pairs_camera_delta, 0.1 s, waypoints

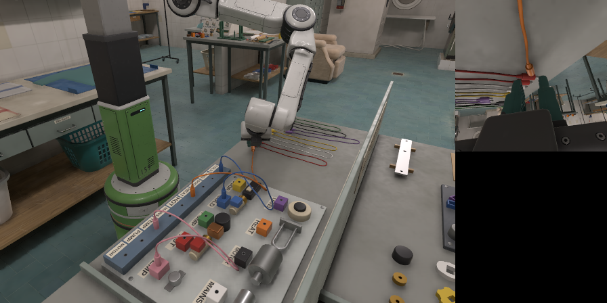R 93 -33 1012, 2 34 94, -100 -1 3, 22. Base. Camera 535, -1 -86 -50

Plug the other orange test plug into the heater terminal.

position x=+2 y=+17 z=+39 rotation rx=+10.2 ry=+0.4 rz=-0.4 | base forward=+0 left=+0 turn_left=+0.0
